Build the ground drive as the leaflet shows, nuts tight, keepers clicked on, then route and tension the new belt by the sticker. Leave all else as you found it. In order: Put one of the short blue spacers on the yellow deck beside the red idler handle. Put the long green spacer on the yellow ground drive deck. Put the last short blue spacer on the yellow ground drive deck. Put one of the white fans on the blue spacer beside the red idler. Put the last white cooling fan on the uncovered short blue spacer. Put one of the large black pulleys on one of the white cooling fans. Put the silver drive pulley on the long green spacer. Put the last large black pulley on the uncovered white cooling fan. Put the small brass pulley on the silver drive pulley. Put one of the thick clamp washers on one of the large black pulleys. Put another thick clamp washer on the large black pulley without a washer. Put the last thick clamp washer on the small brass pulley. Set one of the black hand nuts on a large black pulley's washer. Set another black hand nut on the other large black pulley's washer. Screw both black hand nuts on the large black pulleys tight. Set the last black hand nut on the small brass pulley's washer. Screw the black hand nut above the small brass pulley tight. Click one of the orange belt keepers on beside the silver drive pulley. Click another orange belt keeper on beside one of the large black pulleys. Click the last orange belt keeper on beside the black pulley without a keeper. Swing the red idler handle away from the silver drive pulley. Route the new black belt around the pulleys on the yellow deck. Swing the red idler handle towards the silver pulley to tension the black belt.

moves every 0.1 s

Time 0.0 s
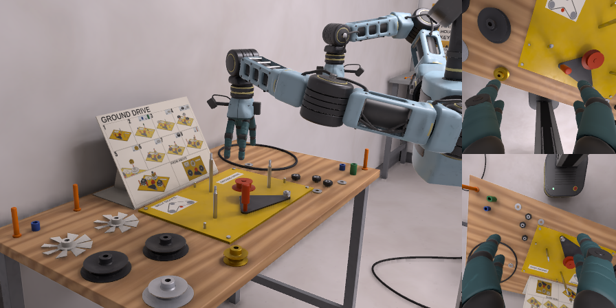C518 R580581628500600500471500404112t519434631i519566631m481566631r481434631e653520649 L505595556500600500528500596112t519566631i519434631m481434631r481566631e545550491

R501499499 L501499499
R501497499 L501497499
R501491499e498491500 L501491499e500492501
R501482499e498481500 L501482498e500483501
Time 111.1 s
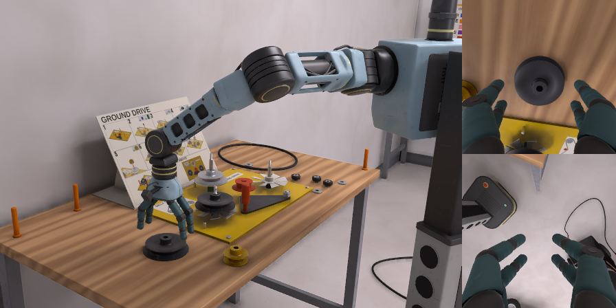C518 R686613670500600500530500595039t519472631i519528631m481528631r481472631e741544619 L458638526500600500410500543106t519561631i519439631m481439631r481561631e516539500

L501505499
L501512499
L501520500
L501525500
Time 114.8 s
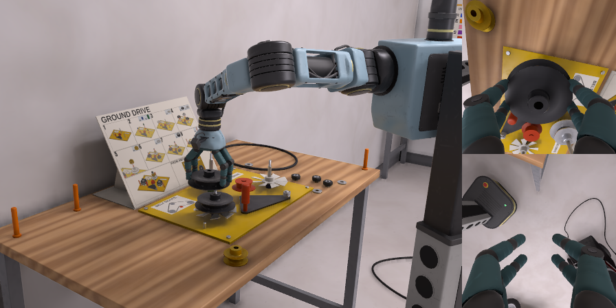C518 R686613670500600500530500595039t519472631i519528631m481528631r481472631e741544619 L486617565499600499410499543084t520549631i519449632m481447632r481552632e517535500

L539491554
L539491554
L539490554501499499500
L539490554i501564482m501565483r501436483
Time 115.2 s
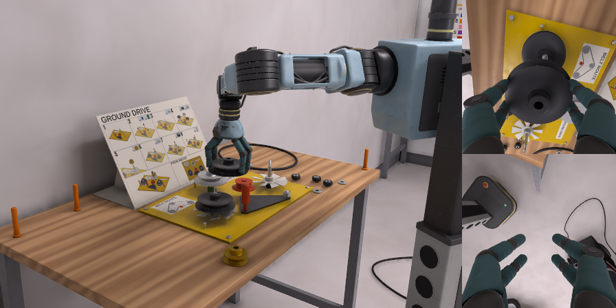C518 R686613670500600500530500595039t519472631i519528631m481528631r481472631e741544619 L498615581499600499410499543084t520549631i519449632m481447632r481552632e510540510

L539490553i501564482m501565483r501436483
L539491553i501564482m501565483r501436483
L539491554i501564482m501565483r501436483
L539491554i501564482m501565483r501436483e491517558
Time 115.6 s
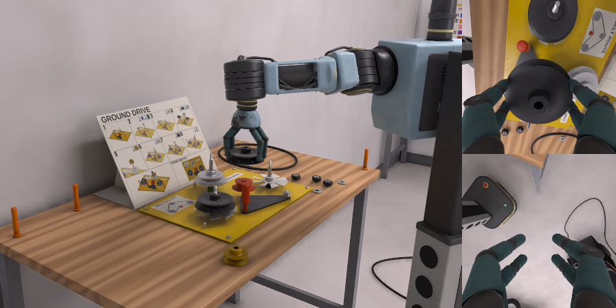C518 R686613670500600500530500595039t519472631i519528631m481528631r481472631e741544619 L513612602500600500409500542084t520549631i519449632m481447632r481551632e505547526

L539490554i502564482m502565483r502436483e495513560
L539491553i502564482m502565483r502436483
L538494552i502564482m502565483r502436483
L533508545i502564482m502565483r502436483
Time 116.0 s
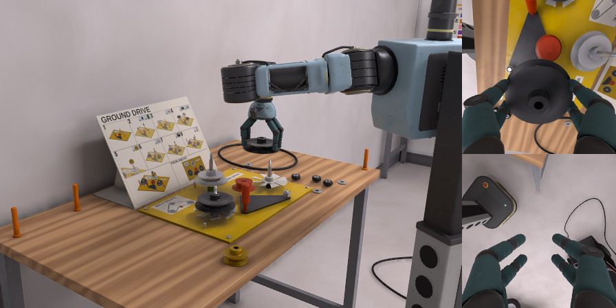C518 R686613670500600500530500595039t519472631i519528631m481528631r481472631e741544619 L526609620500600499409500542084t520549631i519449632m481447632r481551632e504551547

L527522537i502564482m502565483r502436483
L517529522i502564482m502565483r502436483
L508527510i502564482m502565483r502436483
L502517501i502564482m502565483r502436483
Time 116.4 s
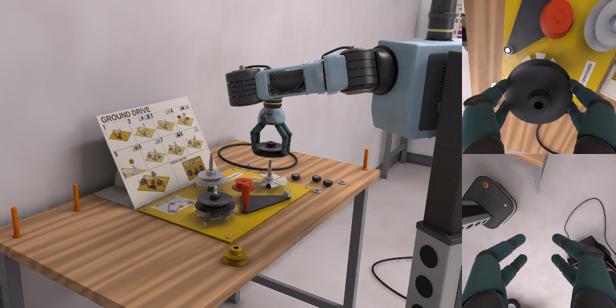C518 R686613670500600500530500595039t519472631i519528631m481528631r481472631e741544619 L534618631500600500409500542084t520549631i519449632m481447632r481551632e508556559

L500508498i502564482m502565483r502436483
Li502564482m502565483r502436483
Li502564482m502565483r502436483
Li502564482m502565483r502436483
Li502564482m502565483r502436483
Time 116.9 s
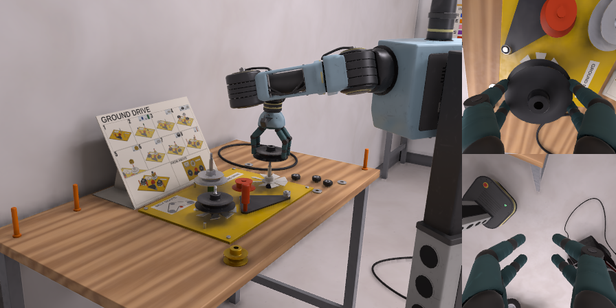C518 R686613670500600500530500595039t519472631i519528631m481528631r481472631e741544619 L534620630500600500409500542084t520549631i519449632m481447632r481551632e508557559

Li502564482m502565483r502436483
Li502564482m502565483r502437483
Li502564482m502565483r502437483
Li502564482m502565483r502437483
L500502499i502564482m502565483r502437483
L500507498i502564482m502565483r502437483
L500514497i502564482m502565483r503437483
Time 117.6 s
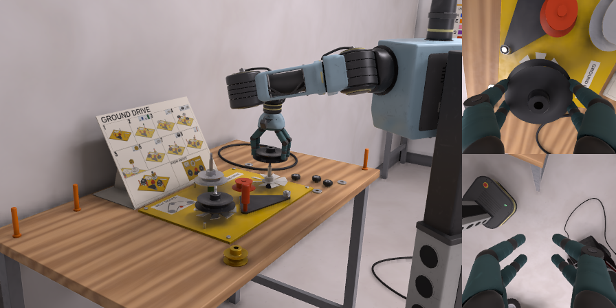C518 R686613670500600500530500595039t519472631i519528631m481528631r481472631e741544619 L533621631500600500409500542084t520549631i519449632m481447632r481552632e508557558

L500520497i503564482m503565483r503437483
L500525498i503564482m503565483r503437483
L500528499i503564482m503565483r503437483
L500529499i503564482m503565483r503437483
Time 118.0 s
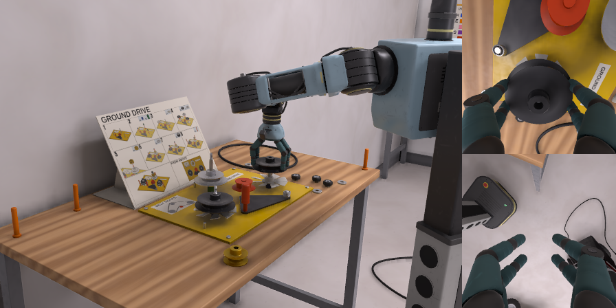C518 R686613670500600500530500595039t519472631i519528631m481528631r481472631e741544619 L533631630500600500409500542084t520549631i519449632m481447632r481551632e509560559

L500526499i503564482m503565483r503437483
L500520499i503564482m503565483r503437483
Li503564482m503565483r503437483
Li503564482m503565483r503437483
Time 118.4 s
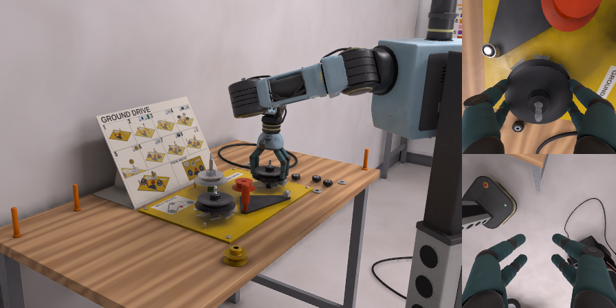C518 R686613670500600500530500595039t519472631i519528631m481528631r481472631e741544619 L533637630500600500409500542084t520549631i519449632m481447632r481551632e510563560

Li503564482m503565483r503437483
Li503564482m503565483r503437483
Li503564482m503565483r503437483
Li503564482m503565483r503437483
Li503564482m503565483r503437483
L500500499t499478499i502535498m502536498r502465498
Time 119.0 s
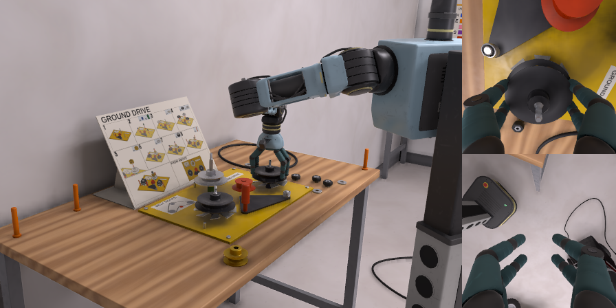C518 R686613670500600500530500595039t519472631i519528631m481528631r481472631e741544619 L533637630500600500409500542084t520549631i519449632m481447632r481552632e510563560

Lt500501500i500499500m500499500r500499500
Lt500502500i500498500m500498500r500502500
Lt500504500i500496500m500496500r500504500
Lt500509500i500494500m500494500r500507500
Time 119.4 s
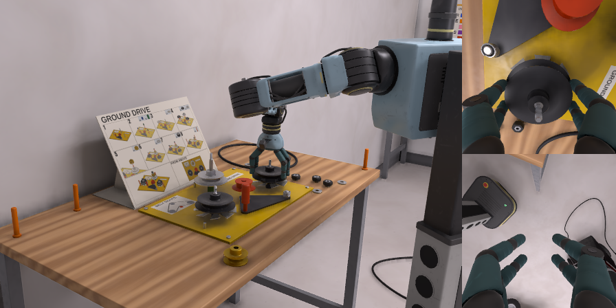C518 R686613670500600500530500595039t519472631i519528631m481528631r481472631e741544619 L533637630500600500409500542093t520553631i519444632m481443631r481555632e510563560

Lt499509500i500493500m500493500r500508500
Lt498505500i500497500m500497500r500504500
Lm500501500r500500499
Lt499499500
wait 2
Li500500499
hold
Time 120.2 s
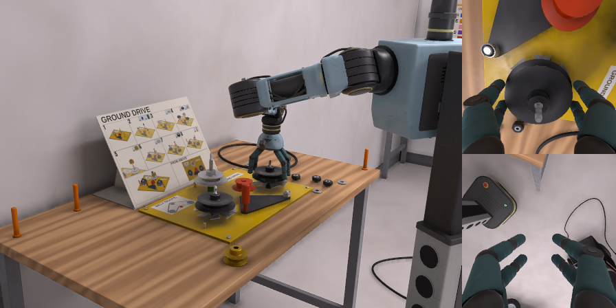C518 R686613670500600500530500595039t519472631i519528631m481528631r481472631e741544619 L533637630500600500409500542103t519560631i519440631m481440632r481559631e510563560

hold
L500491499t500488500i500511500m500511500r500487500
L500480498i500512500
L500465495t500488500i500512500m500510499r500488500
L498455489t500494501i500511502m500511502r500489502e491479488
